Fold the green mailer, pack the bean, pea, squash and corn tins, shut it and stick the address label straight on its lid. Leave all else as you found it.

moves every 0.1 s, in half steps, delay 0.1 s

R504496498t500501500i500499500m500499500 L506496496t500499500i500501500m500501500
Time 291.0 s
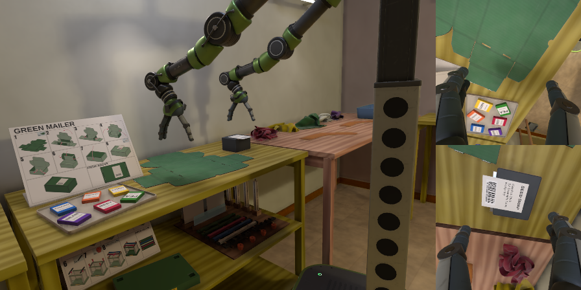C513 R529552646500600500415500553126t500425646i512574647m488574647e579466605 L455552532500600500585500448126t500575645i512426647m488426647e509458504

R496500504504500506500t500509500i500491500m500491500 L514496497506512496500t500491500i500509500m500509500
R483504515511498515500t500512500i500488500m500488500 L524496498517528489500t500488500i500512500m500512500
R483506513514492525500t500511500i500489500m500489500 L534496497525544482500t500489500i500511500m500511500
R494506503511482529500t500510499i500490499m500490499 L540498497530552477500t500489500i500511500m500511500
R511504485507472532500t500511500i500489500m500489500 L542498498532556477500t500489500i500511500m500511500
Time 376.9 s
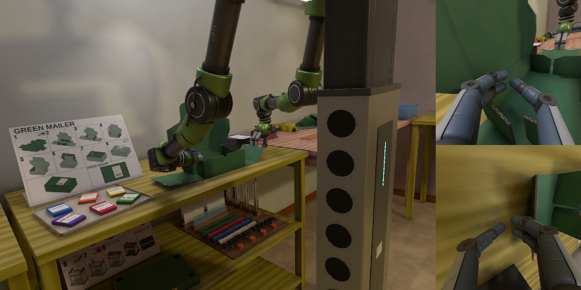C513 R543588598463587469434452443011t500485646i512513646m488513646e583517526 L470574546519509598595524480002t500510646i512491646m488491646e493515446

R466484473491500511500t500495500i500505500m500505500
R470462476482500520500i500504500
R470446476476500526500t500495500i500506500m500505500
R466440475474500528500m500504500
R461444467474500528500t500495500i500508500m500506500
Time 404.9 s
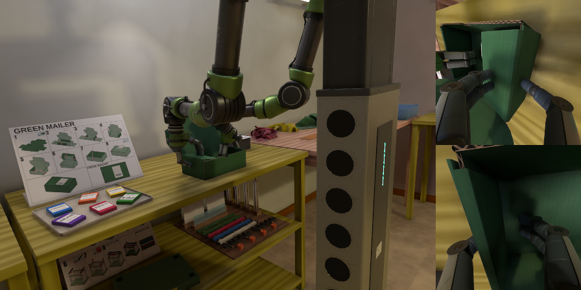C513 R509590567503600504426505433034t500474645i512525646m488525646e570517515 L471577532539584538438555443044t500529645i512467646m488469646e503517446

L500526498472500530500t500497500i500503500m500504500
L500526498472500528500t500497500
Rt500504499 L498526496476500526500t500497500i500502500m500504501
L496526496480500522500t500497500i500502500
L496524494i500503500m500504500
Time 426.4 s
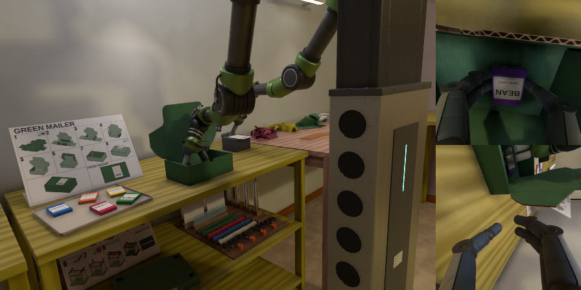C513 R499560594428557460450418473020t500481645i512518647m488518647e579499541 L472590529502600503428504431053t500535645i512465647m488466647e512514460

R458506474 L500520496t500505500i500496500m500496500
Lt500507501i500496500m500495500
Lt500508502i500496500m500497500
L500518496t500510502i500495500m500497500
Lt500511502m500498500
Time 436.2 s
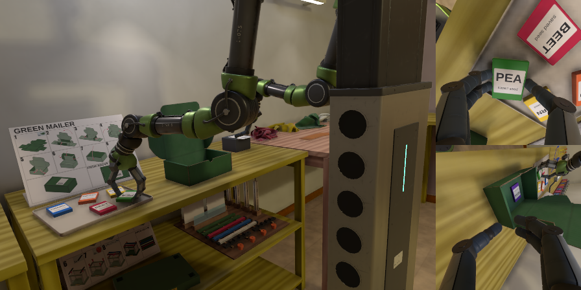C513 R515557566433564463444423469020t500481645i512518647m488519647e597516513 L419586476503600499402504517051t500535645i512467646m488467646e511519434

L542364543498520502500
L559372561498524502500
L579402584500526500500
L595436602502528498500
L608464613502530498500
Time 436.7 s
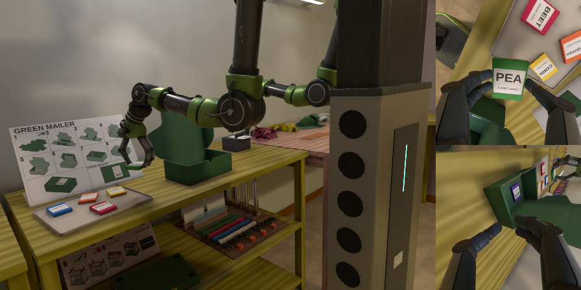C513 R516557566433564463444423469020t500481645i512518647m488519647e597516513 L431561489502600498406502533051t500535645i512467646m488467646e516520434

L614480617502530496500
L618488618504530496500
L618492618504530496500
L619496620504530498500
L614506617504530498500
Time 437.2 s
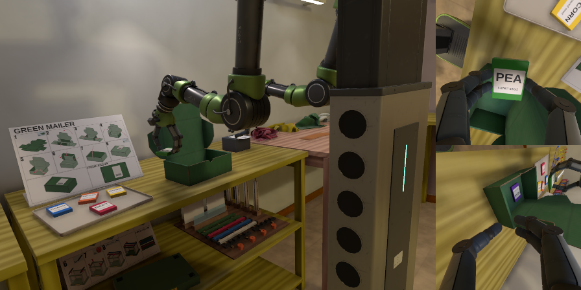C513 R516557566433564463444423469020t500481645i512518647m488519647e597516513 L452559511503600499414503550051t500535645i512467646m488467646e518520435

L597538602502530498500
L573574584502528498500
L541614555500526498500
L513636529498522500500
L499622508
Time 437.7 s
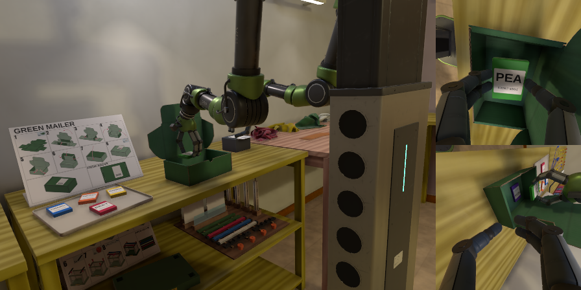C513 R516557566433564463444423469020t500481645i512518647m488519647e597516513 L468571529503600498425504566051t500535645i512467646m488467646e517519440

L496592500500508500500
L498560498
L500538498
hold
Lt500490498i500508499m500508499
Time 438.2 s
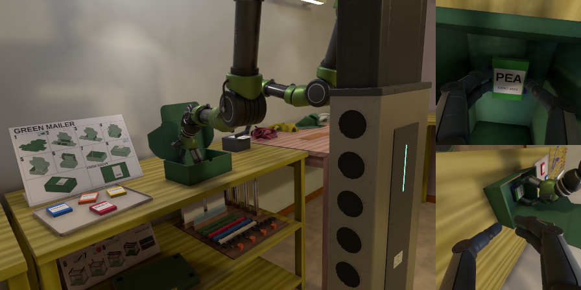C513 R516557566433564463444423469020t500481645i512518647m488519647e597516513 L467587530503600497429504570051t500534645i512466646m488466646e516519442

Lt500497500i500503500m500503500
L502504496500500500500t500501500i500499500m500499500
Lt500503500i500498500m500498500
Lt500504500i500497500m500497500
Lt500505501i500497500m500497500
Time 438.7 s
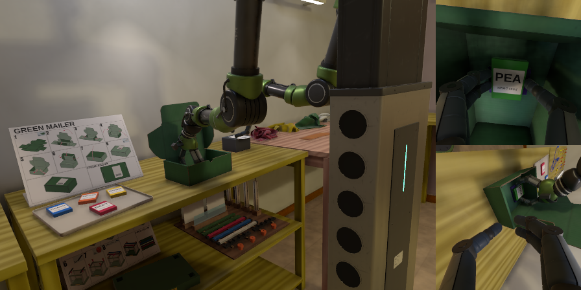C513 R516557566433564463444423469020t500481645i512518647m488519647e597516513 L467587529503600498429504570054t500535645i512464647m488464647e517519442

Lt500506501i500496500m500497500
Lt500507501i500497500
L500504498t500507501
R500500498 Lm500499500
hold
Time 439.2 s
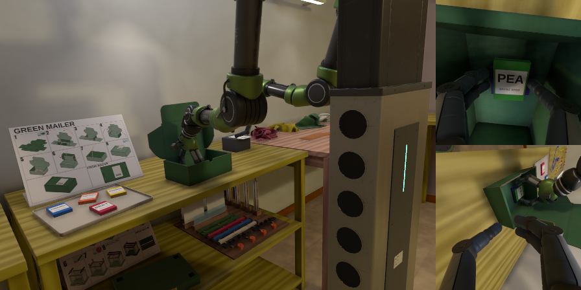C513 R516557566433564463444423469020t500481645i512518647m488519647e597516513 L467587529503600498429503570064t500542646i512460647m488461647e517519442

Lt500502500
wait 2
L502472498t500501500
L502440496500498500500t500502500i500499500m500498500
L501398492500488500500t500501500
L498370482500478498500t500499500
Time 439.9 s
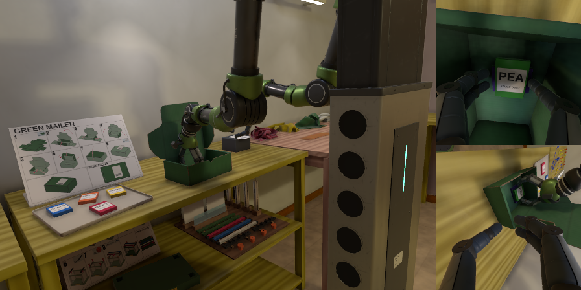C513 R515557566433564463444423469020t500481645i512518647m488519647e597516513 L467582529503600498428504570066t500543646i512460647m488460647e517519441

L480370460500468498500t500499500i500499500
L456388435500460500500
L428424410498458500500
L407458396496456500500
L394482387494456501500
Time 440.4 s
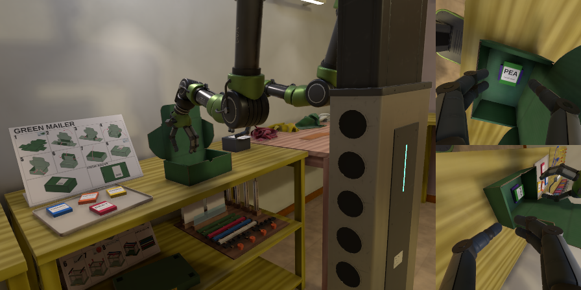C513 R516557566433564463444423469020t500481645i512518647m488519647e597516513 L459560519504600499414504551067t500543646i512459647m488459647e517519438

L388494385494454503500
L380498392494456504500
L373502400496456504500
L362502417496456504500
L354504434498458504500
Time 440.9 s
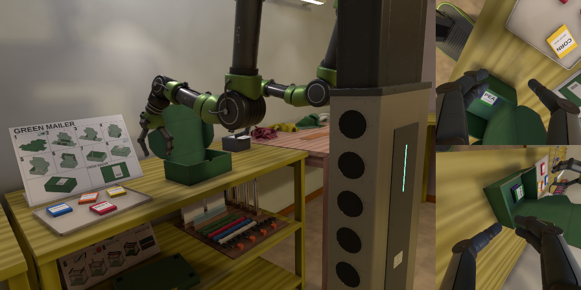C513 R516557566433564463444423469020t500481645i512518647m488519647e597516513 L438559499503600497403504525067t500543646i512459647m488459647e514519437

L347504449498458504500
L344506455501460506500
L344514459501460506500
L344522459503462506500
L348534461503462506500
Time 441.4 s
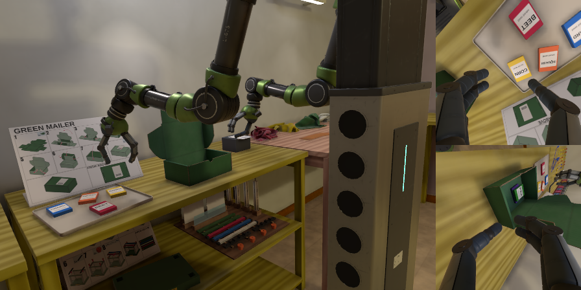C513 R515557566433564463444423469020t500481645i512518647m488519647e597516513 L407561488503600498400502495067t500543646i512459647m488459647e497515445

L358542464504466506500
L399534474504476504500
L447520486502486504500
L482506496
hold
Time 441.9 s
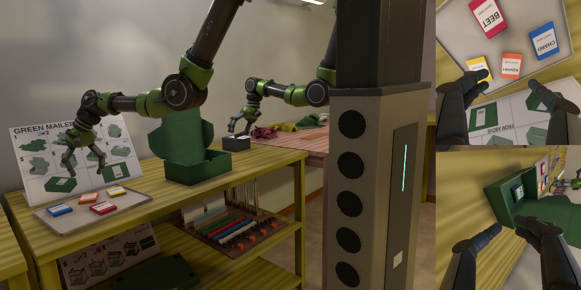C513 R515557566433564463443423469020t500481645i512518647m488519647e597516513 L382568482501600500403501474067t500543646i512459647m488459647e477505450

hold
hold
L500542500502500496500
L498584500501500492500
L498606500
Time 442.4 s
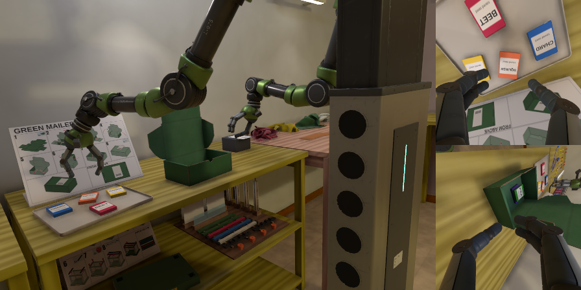C513 R516557566433564463444423469020t500481645i512518647m488519647e597516513 L382571482501600501404501474067t500543646i512459647m488459647e475504450

L500600500
L504580500
L506558497
L504532500
hold
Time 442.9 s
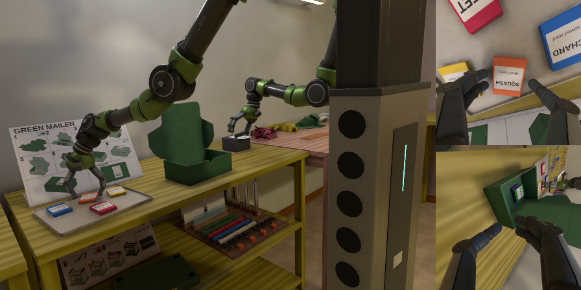C513 R515557566433564463444423469020t500481645i512518647m488519647e597516513 L381589482504600501404504474067t500543646i512459647m488459647e469498453

L504506500
hold
hold
Lt500496500i500504500m500504500
Lt500488500i500512500m500512500
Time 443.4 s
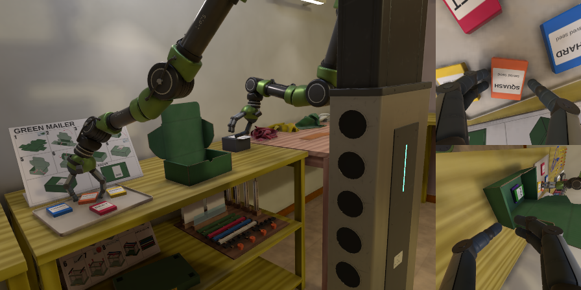C513 R516557566433564463444423469020t500481645i512518647m488519647e597516513 L381590482502600501404502473066t500542645i512459647m488459647e468498453

Li500512500m500512500
Lt500495500i500502500m500502500
Lt500491499i500504499m500504499
Lt500486497i500508498m500508498
Li500509498m500509498
Lt500485497i500510498m500510498
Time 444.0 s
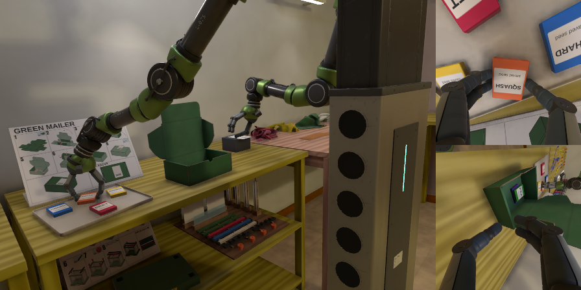C513 R515557566433564463444423469020t500481645i512518647m488519647e597516513 L381590482502600501404502474051t500535645i512467647m488467646e468498453

Lt500486498
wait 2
L506480497
L508454497
L516414501498494498500
L529382506496488498500
L553370512496482498500
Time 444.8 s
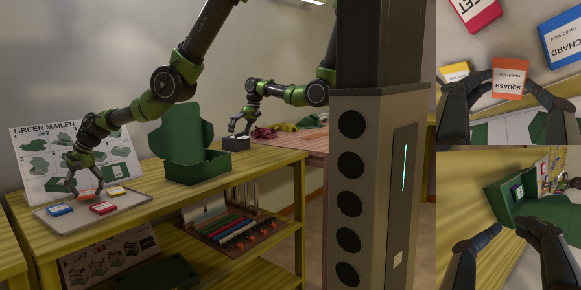C513 R515557566433564463443423469020t500481645i512518647m488519647e597516513 L382582482503600500404503472051t500535645i512467647m488467646e474503451

L574372518496480498500
L602400523496480498500
L625432530496482496500
L643462532496482496500
L649478533498482496500
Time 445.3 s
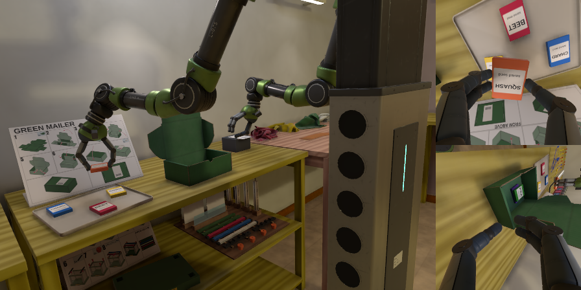C513 R515557566433564463444423469020t500481645i512518647m488519647e597516513 L399562486504600498408503460051t500534645i512467647m488466646e489511450

L654488535500482496500
L652492539500484496500
L649494548500484496500
L643494558500484498500
L637494573502486498500
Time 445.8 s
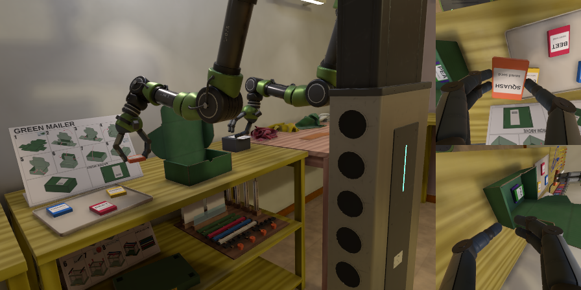C513 R516557566433564463444423469020t500481645i512518647m488519647e597516513 L429559495506600498414504450051t500534645i512467647m488466646e505516446

L628494585504486500500
L621494598504486500500
L615494605504486500500
L612496609506488501500
L607502607506488501500
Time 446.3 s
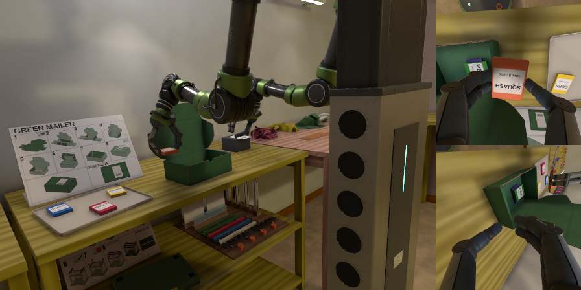C513 R515557566433564463444423469020t500481645i512518647m488519647e597516513 L454558513505600501419505441051t500534645i512467647m488466646e510516451

L595530598504486502500
L577564584502482502500
L543600557500478502500
L515620529500478502500
L499610508500484500500
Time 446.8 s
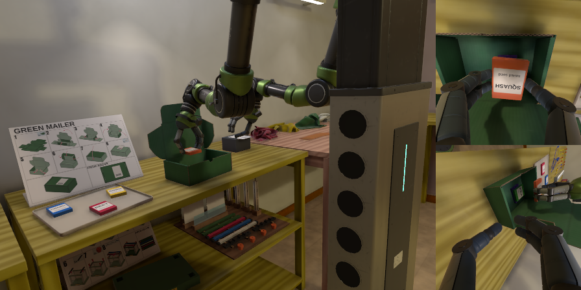C513 R516557566433564463444423469020t500481645i512518647m488519647e597516513 L469567530503600503425504434051t500534645i512467647m488466646e511514459

L496584500
L498554498
L500534498
hold
L502508498t500490499i500508499m500508499
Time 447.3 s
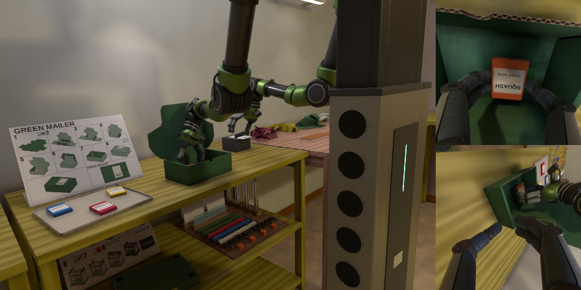C513 R516557566433564463444423469020t500481645i512518647m488519647e597516513 L468584531503600503430504429051t500534645i512467647m488466646e510512463

Lt500497500i500503500m500503500
Lt500501500i500499500m500499500
Lt500502500i500498500m500498500
Lt500503500i500497500m500497500
Lt500505500i500496500m500496500
